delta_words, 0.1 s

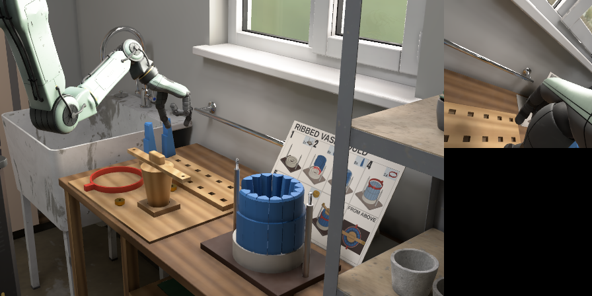R -139 564 1726, 8 100 -5, 99 -7 15, 22, tips 20 27 149, 20 85 150, 8 52 89, -13 48 80. Camera 814, 0 35 94, 100 0 0

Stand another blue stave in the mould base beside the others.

R left 25 down 6 away 49 ccw 6 open 1t500501500i500500500m500500501r500500499
